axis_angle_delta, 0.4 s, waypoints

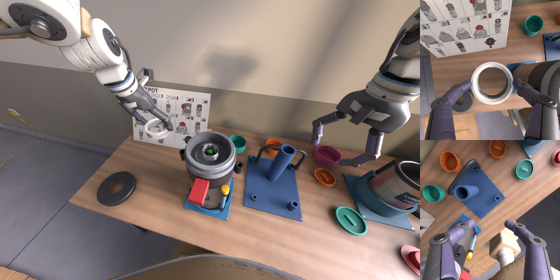R 319 -290 329, 0 0 -100, -87 -50 0, 54, tips 0 -36 146, 0 35 147. L 442 176 305, 28 -9 -95, -33 -94 -1, 74, tips 0 50 146, 0 -41 146. Base. Camera 103 0 594, 68 1 -73, 1 -100 0

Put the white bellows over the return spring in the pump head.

right position: 0.0 0.0 0.0; gripper: 5.5; thumb: 0.0 -0.1 0.0; index: 0.0 0.1 0.0
left position: -5.4 -10.5 5.7; rotation: 0.00 0.00 -1.00 25.2; gripper: 6.0; thumb: 0.0 -0.6 0.0; index: 0.0 0.7 0.0
base: 0.0 0.0 0.0
